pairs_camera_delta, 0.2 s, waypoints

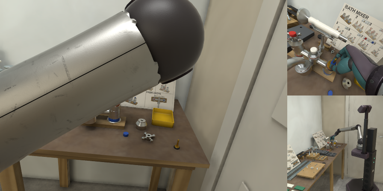R -113 5 715, -42 85 33, -13 -42 90, 7, tips 18 31 125, 15 61 125, 7 45 63, -10 43 56, -22 42 51. Base. Camera 407, 12 -92 -36

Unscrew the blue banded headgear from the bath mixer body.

position x=+2 y=+1 z=+1 rotation rx=-0.1 ry=+0.1 rz=+0.3 grip=-7 thumb thumb_x=-4 thumb_y=+14 thumb_z=-4 index index_x=+2 index_y=-10 index_z=-3 middle middle_x=+0 middle_y=+0 middle_z=+1 ring ring_x=+0 ring_y=+0 ring_z=+0 little little_x=+1 little_y=-1 little_z=+1 | base forward=+0 left=+0 turn_left=+0.0
